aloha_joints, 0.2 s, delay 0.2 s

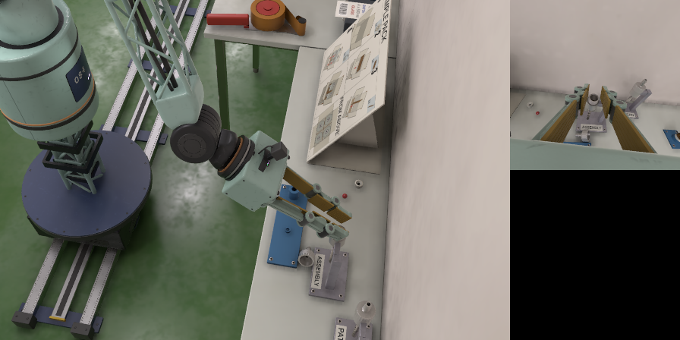R joints 36 45 108 135 36 18, 913 -471 201, 84 -10 -54, -7 -100 6, 32. Torso joints 174. Camera 850 -1036 1172, -10 56 -82, 98 18 0
[0.631, 0.781, 1.889, 2.348, 0.623, 0.319, 0.18, 0.174]

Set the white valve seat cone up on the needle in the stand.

[0.628, 0.761, 1.906, 2.349, 0.619, 0.321, 0.25, 0.174]
